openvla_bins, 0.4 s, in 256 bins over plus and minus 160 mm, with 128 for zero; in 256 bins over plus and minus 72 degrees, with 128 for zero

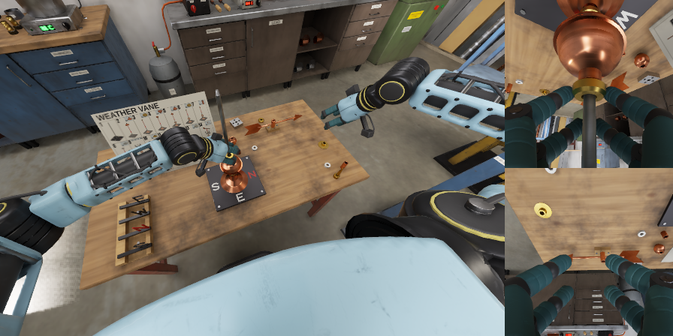R 266 -160 560, -17 7 98, -94 29 -18, 33, tips 19 -25 131, 19 24 131, -19 24 131, -19 -25 131. L -75 -60 588, 41 -5 91, -79 -51 33, 28, tips 18 22 132, 19 -22 132, -19 -10 128, -19 10 129. Base. Camera 679, 0 -54 -84

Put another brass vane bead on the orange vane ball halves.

128 128 128 128 128 128 75 128 128 128 128 128 128 128 128 128 128 128 128 128 128 128 128 128 128 109 128 137 128 128 119 128 128 115 130 128 141 130 128 128 128
